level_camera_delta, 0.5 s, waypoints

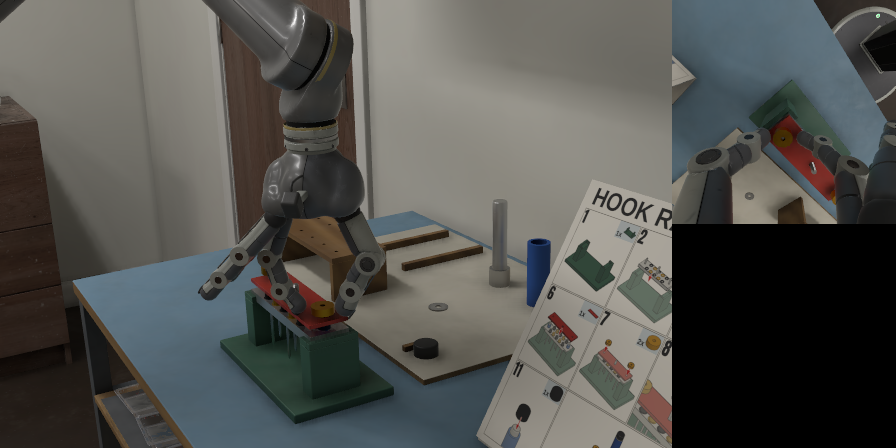R -39 414 1017, 0 100 -1, -96 0 28, 35, tips 0 -30 176, 30 125 157, 0 28 179, -30 124 157. Base. Camera 540, -2 31 95, 100 5 0

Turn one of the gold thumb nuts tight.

R500484500500445501501t500500500i500499500m500501500r500501499 B500500500
